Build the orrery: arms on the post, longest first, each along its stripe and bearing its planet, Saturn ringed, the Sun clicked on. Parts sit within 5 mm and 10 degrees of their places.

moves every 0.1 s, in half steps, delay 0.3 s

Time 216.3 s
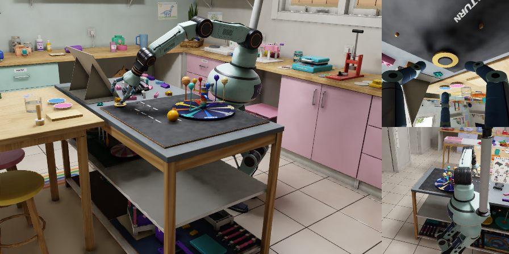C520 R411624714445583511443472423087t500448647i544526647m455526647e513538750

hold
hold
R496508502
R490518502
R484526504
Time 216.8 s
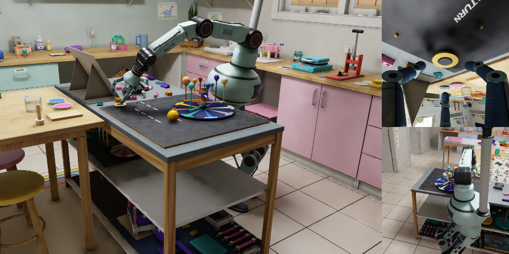C520 R411624714445583511443472423087t500448647i544526647m455526647e513538750

R482528504500502500500
R482524504
R486522504
R490514502
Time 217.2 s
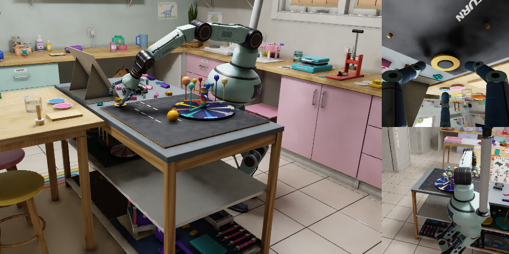C520 R409628715445583511442472423087t500448647i544526647m455526647e512543750

R494508500
hold
R500504500i501500500
hold
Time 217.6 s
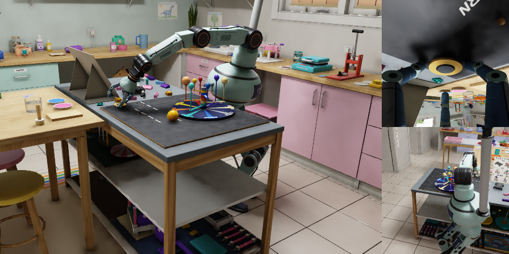C520 R406632715445583511442472424087t500448647i544526647m455526647e510551751

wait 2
R502502500t500510500i496497500m509495500
R504500500
Rt500505500m504498500
Rt500503500i496497500m504498500
Ri496497500
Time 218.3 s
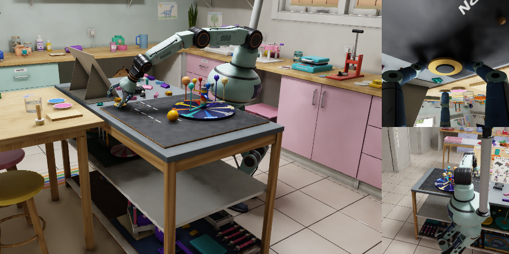C520 R406632715445583511442472424084t500450647i544526647m456525647e510552751

Ri496498500
Rt500503499m503498499
Rt500507499i493496499m507496499
R500498500t500508498i492494498m507496498
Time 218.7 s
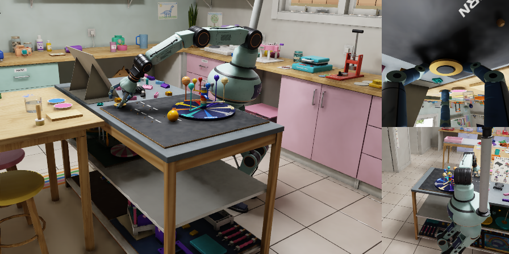C520 R406632715445583511442472424071t500457647i539523647m464521647e510551751

R500488500t500509499i491493498m507496499
R500474500i493492498
R506456498t500506499i496493499m501500500
R516442498t500504499i497493499m498501500
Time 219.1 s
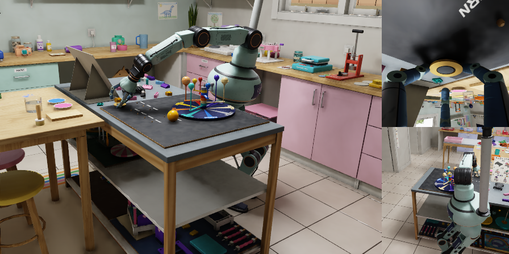C520 R406632715445583511442472424065t500458647i537523647m469518646e510551751

R540428497500498500500i498494500m496502501
R562422498500496500500t500503500i498494500m496502501
R580424496i498495500
R588430496502498498500m498501501
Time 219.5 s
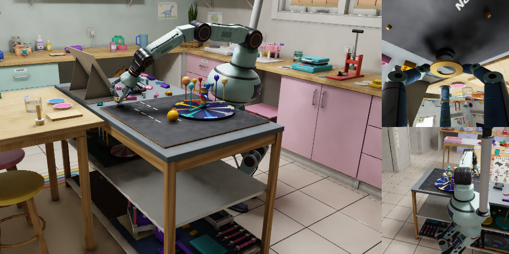C520 R408624715445583511442472424062t500459647i537524646m472516645e512541751

R594440494502496498500t500503499i497497499m498501500
R596448494
R600452494500496498500
R600454494i496496500m501500500
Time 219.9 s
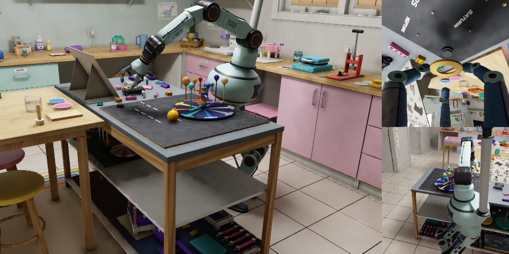C520 R424607714444583510444471422066t500458647i539523647m468518646e523515750

R604458493500496500500t500507499i492493499m505497499
R604462495t500508499i491492499m506496499
R604464495502498498500i491492498
R604466493502496498500t500506499i494492499m501500500
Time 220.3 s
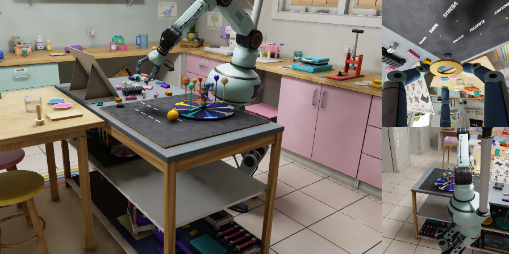C520 R448595713444583507447471420067t500458647i538523647m467519646e543493751

R606468493t500504499i496493499m498502500
R606470495500496498500i498494499m497502500
R606474493t500503500m496502501
R608476493502496500500i498495500
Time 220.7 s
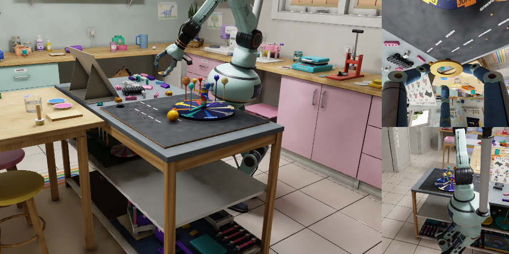C520 R468588712444582506449471419062t500459647i537524647m472516645e555484754

R610478493502496500500t500503500i498496500m497501501
R608480493500496500500m498501500
R610484491500496498500i497497499
R608488493t500502499
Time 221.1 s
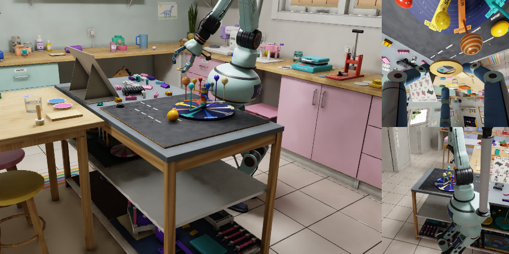C520 R492582710443582505452471417066t500458647i539523647m469518646e571476759

R610494491502496500500
R608500491500496500500t500504499i495496499m501500500
R598508492500498498500t500507499i492493499m505497499
R588518494500498498500t500508499i491492499m507496499
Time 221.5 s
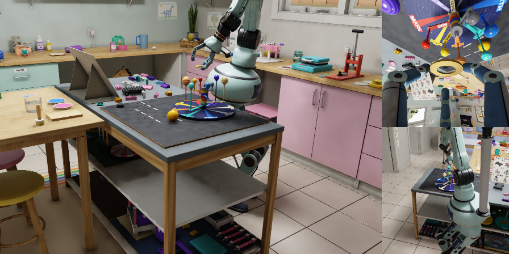C520 R518579709443582503455471416067t500458647i539523647m467519646e587471766

R562526494
R538530495t500506499i494493499m501499500
R518524496t500505499i496493499m498501500
R506516498t500504499i497494499m496502500
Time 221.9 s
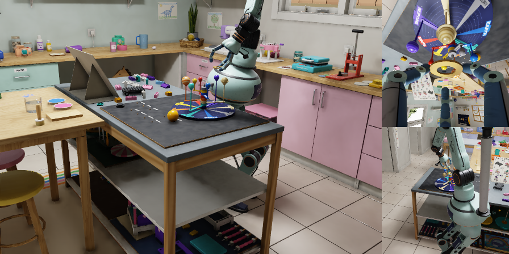C520 R539581708443582501457471414062t500459647i537523647m472516645e594471767

R502508500t500503500i498495500m496503501
Rm497502501
Ri498496500m497502501
Rt500503499
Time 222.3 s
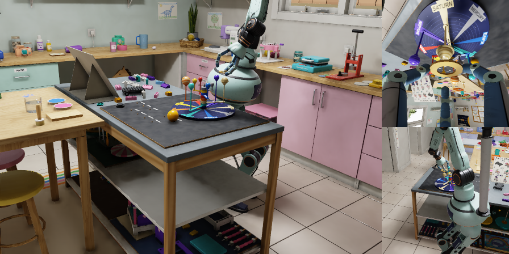C520 R542585707443582502457472414063t500459647i538523647m471516645e594472765

hold
hold
R498510500i497496499
R498520502t500505499i494494498m503498499
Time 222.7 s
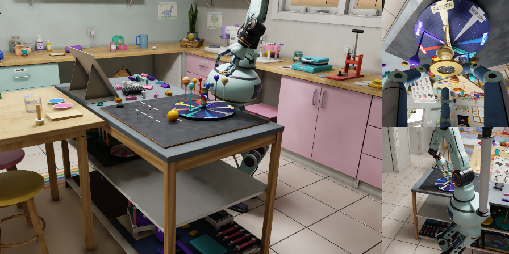C520 R542586707443582502457472414067t500459647i539523647m468519646e594472765

R498526504t500506499i492493498m505497499
R498530504500500498500t500507499
R500528502t500506499i494494499m502499500
R500522500t500505499i496494499m499501500
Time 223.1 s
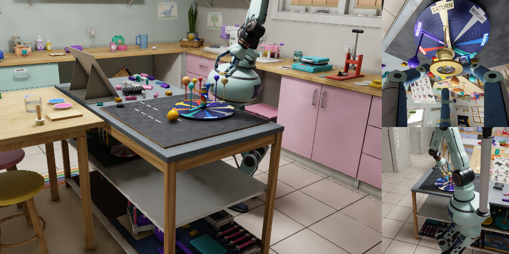C520 R542588708443582501457472414067t500459647i538523647m467519646e594473763

R500516500t500504500i497494500m497502501
R500512500t500503500i498495500
R500508500m497501501
Ri497496499m498501500
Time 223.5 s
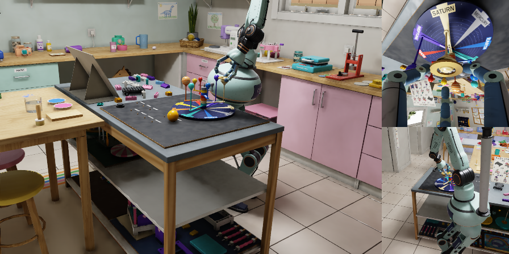C520 R542594708444583502456472414063t500459647i537523646m471517646e593475759

R500502500
Rt500503500
Ri498497500m499501500
hold
